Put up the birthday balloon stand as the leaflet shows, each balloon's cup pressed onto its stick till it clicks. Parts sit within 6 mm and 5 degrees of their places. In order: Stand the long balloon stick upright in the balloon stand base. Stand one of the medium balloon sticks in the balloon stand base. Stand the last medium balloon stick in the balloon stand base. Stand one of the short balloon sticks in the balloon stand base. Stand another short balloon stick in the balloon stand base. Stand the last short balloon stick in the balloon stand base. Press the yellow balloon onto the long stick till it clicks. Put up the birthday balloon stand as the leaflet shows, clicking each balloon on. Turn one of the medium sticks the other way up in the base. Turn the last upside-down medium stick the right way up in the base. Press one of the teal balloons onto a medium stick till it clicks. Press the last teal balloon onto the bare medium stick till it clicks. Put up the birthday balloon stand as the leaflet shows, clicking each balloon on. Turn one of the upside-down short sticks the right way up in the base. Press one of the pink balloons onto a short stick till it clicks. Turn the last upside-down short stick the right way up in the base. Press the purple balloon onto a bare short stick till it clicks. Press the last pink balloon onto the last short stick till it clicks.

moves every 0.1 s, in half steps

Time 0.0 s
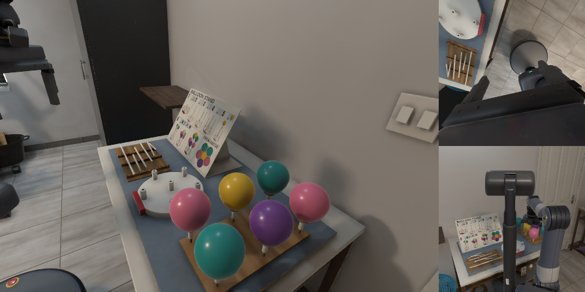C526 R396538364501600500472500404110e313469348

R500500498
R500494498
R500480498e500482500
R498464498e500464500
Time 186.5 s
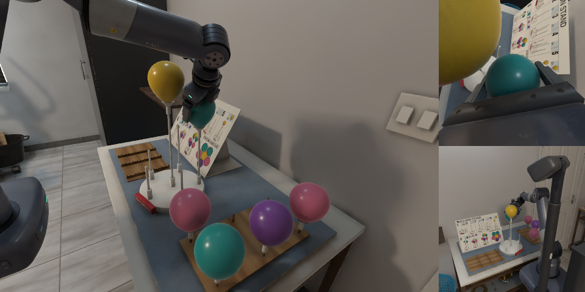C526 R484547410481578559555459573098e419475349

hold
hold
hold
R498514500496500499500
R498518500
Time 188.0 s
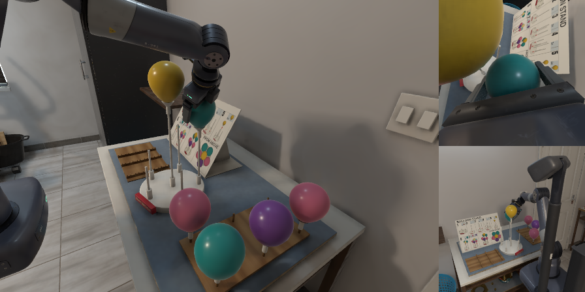C526 R484547410481578560555458572098e419475349

R496530501
R496532501
R498534500
R498536500
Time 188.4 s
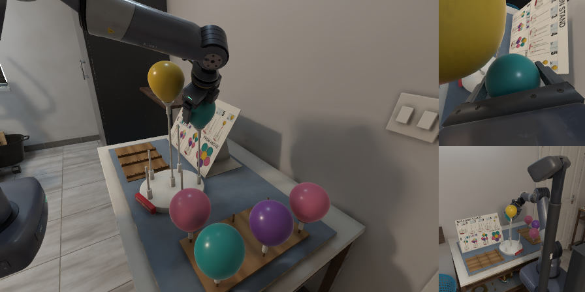C526 R484547410482578560554457572098e419475349

R496538501
hold
hold
R494520499491500508512
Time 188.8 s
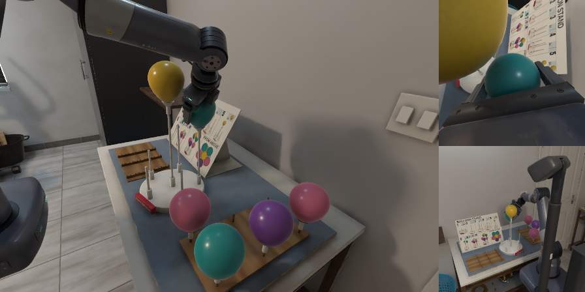C526 R484548410483577561554455571100e419475349

R495502495
R502468489
R507452472498500502500
R512444455
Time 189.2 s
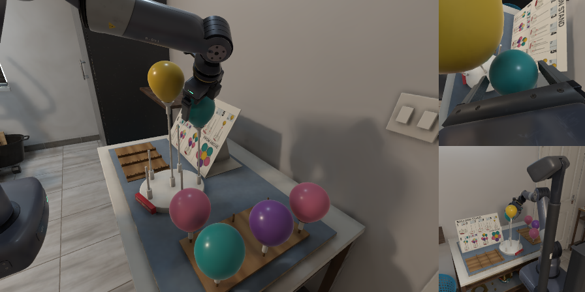C526 R485542406480578559555459573110e418475348

R516440446500502502500
R516452432501510504500
R515474420501518508500
R512502404503528514500
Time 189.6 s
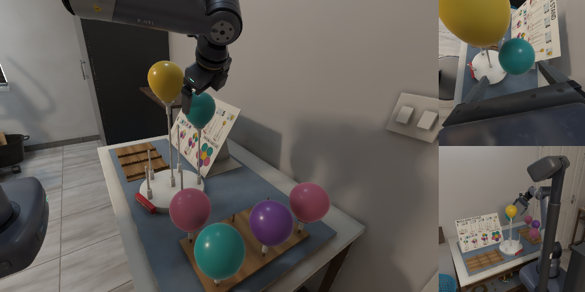C526 R489534391483577561564461567110e417473342

R512526394503538518500
R511540388506544519500
R509546386506546519500
R509552384504546520500
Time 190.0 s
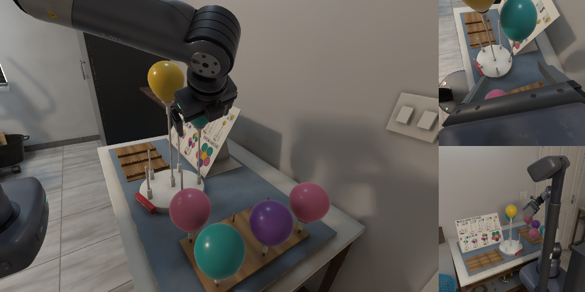C526 R491543367493573568586470540110e416471331

R507554387503546518500
R507556387503548518500
R507556387503548518500
R507556389505546515500
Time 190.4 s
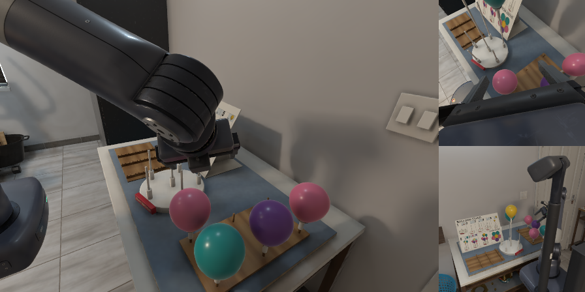C526 R493554345507571571597480511110e416473321

R507558385505548515500
R506556393505546515500
R505554397505544515500
R505548409503538514500
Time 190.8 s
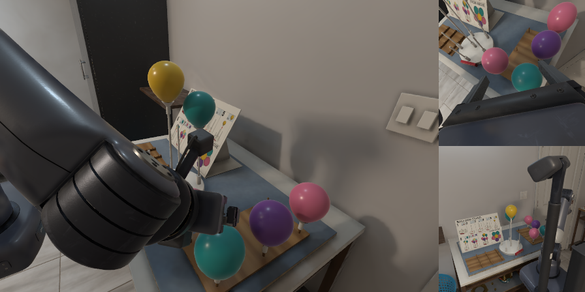C526 R495567319524569568596493473110e418476310

R504542424502534512500
R504536444501526508500
R505532462501520506500
R507526484500512502500
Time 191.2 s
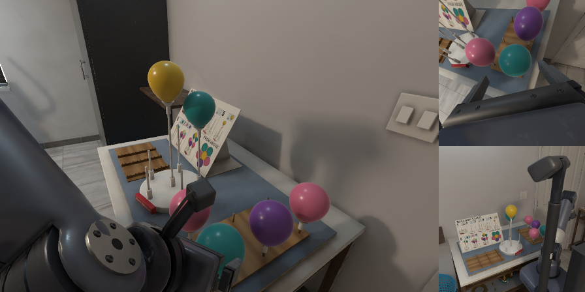C526 R496575308532569564590500456110e420480303

R507520503500506500500
R503512506
hold
hold
hold
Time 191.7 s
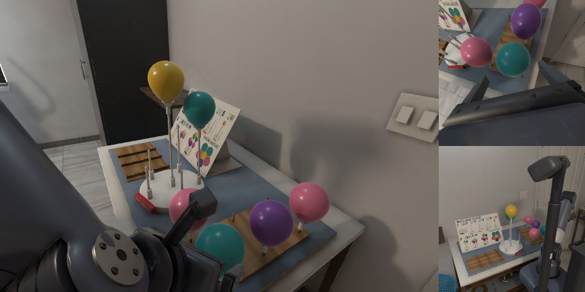C526 R497577308533569564589499454110e421481303

hold
hold
R500498502
R501500504
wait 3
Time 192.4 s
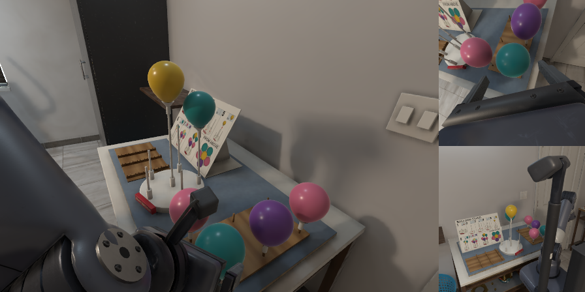C526 R497577309533569564589499454110e422481303

R506510511
R514522522
R520534533
R523540536
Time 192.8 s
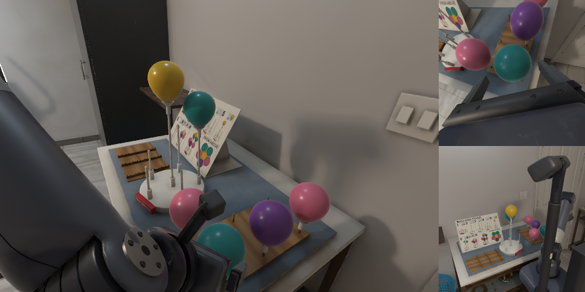C526 R500582313533569564589499454110e425483304

R524542538
R519538535
R514532532
R511524524500500502494
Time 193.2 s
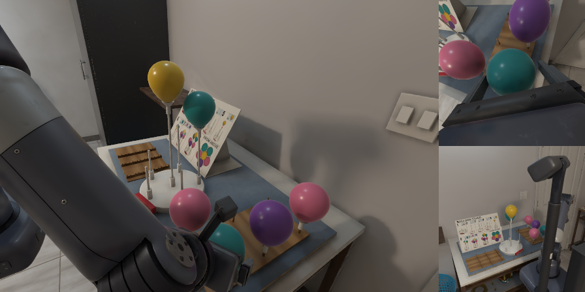C526 R504590320533569564589499454110e431488306

R512514512504500509500
R510504500507500515500
R505500495506500511500
hold
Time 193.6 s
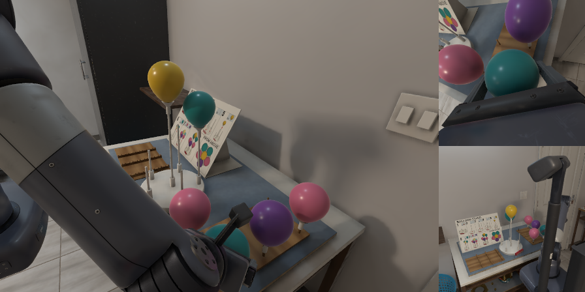C526 R507592321528569566589508455104e434492305

R498498500
R498498500500500500494
hold
R498498500500500500494
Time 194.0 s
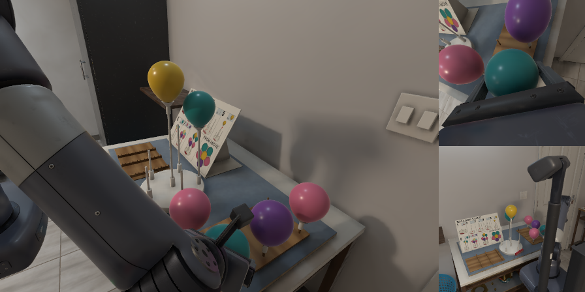C526 R507592321528569567589508455099e435492305

hold
R498498500500500500494
hold
hold
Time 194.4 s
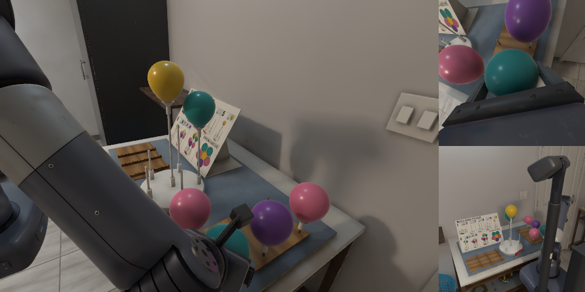C526 R507592321528569567589508454098e434492305

hold
hold
R498482500
R496460503
R489440506494506503500
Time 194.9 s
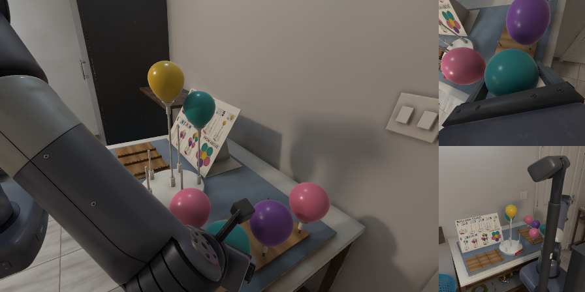C526 R507588321528569567589508454098e433490306

R478430512489512508500
R458422524481522516500
R439422534473530519500
R425426547471536520500
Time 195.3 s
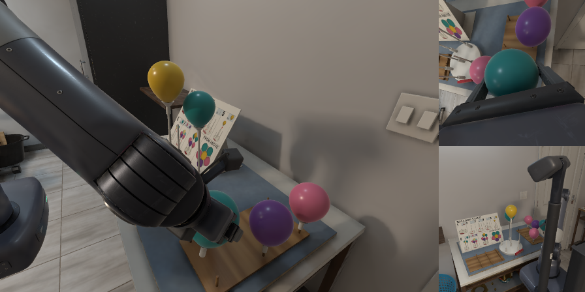C526 R499572326530580552579510440098e417474316

R421434556473540517500
R419450566476540515500
R420466574480538514500
R422480582482538512500
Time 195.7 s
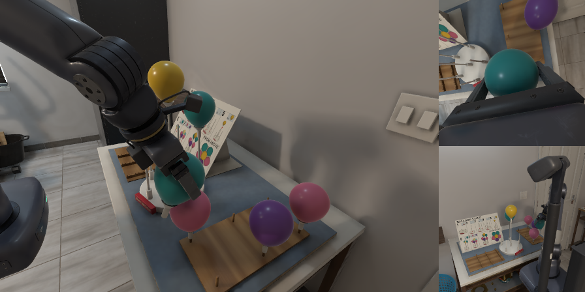C526 R481561340532591527557504418098e392462330

R425488586485536509500
R425496590489534506500
R428502591490534502500
R430504593494534499500
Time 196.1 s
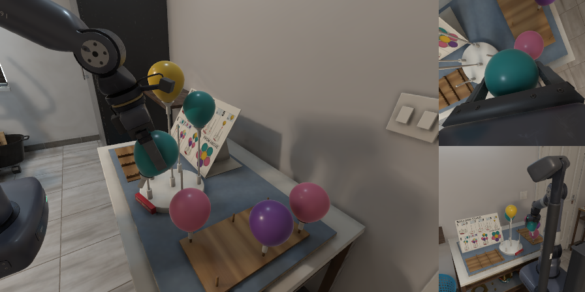C526 R465560360533594509534497406098e377459334

R430504595495534497500
R435504598497536494500
R440502601497538493500
R449496605496540489500
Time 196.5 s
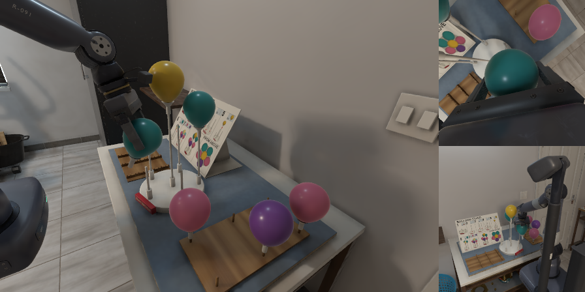C526 R451560381538592497509493401098e375459337

R462490609495542485500
R481482612495546483500
R499472612494548479500
R520458604494550477500
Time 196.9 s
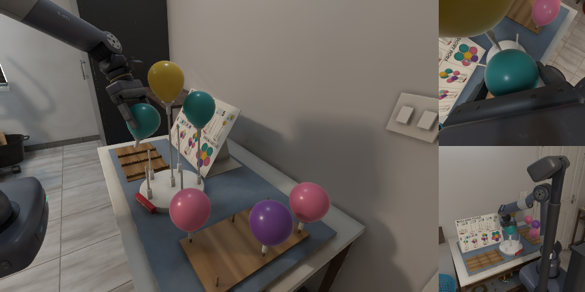C526 R446556405546586479475489404098e382463355

R538446594493552475500
R555440575493548475500
R561438555493542475500
R559442533496534478500
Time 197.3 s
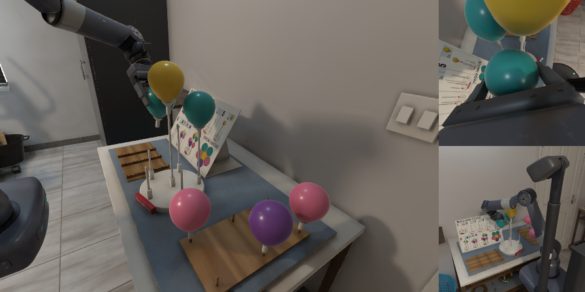C526 R455544423549576457442492419098e391473375

R554448518496530480500
R545462504497522484500
R536478497498516488500
R527496491499510492500
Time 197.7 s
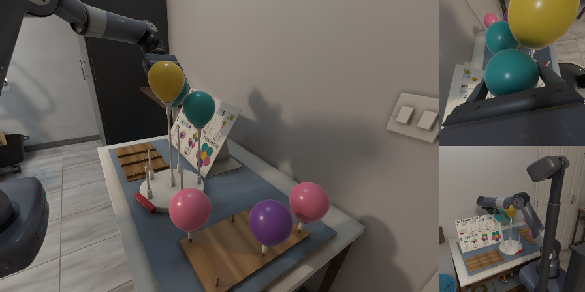C526 R465536426549569447428498431098e397480383

R518510488
R508510490
R501502494502500500500
R499498496
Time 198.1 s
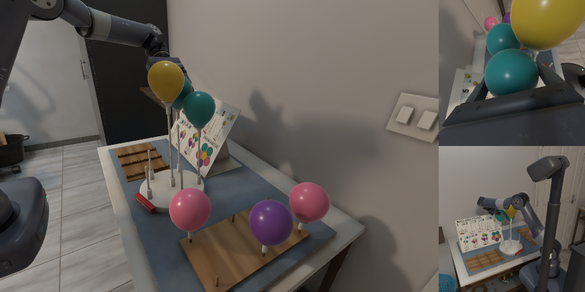C526 R467538425549568446426499432098e398480384

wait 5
R499498496
R499498494
hold
hold
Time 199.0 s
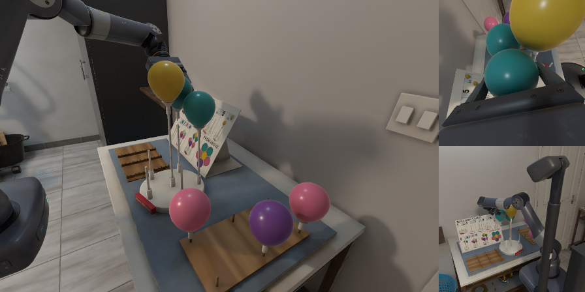C526 R467538424549568446426500432098e398480383

hold
R499502496
R499506494
R497508494
R497508494
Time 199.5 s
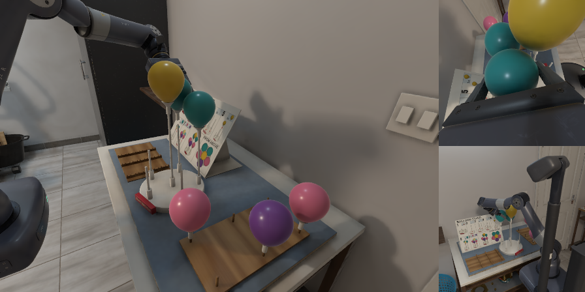C526 R467539424549568446426500432098e398480383

R497510496
R497510496
R499510496
R501508496
